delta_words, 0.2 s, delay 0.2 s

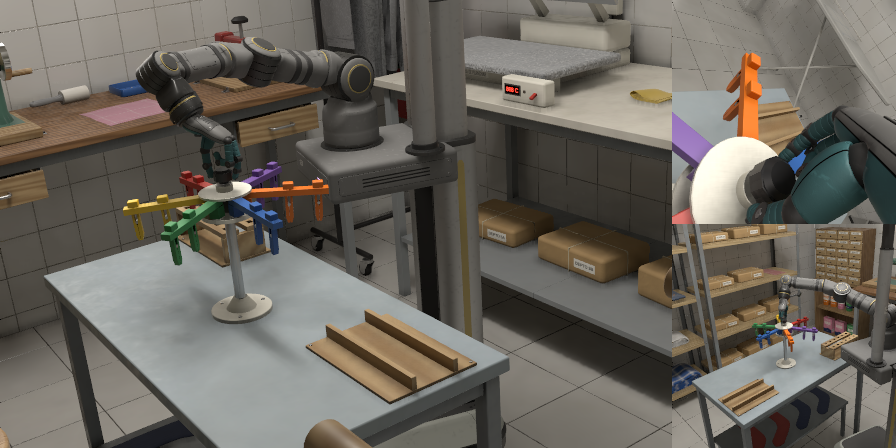R -256 493 1631, 0 100 0, 88 0 -48, 27, tips 12 12 105, 12 66 105, 6 37 62. Base. Camera 775, -3 35 94, 100 9 0

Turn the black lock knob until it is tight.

R right 1 cw 1 close 6t500505500i500495500m500500500 B500500500
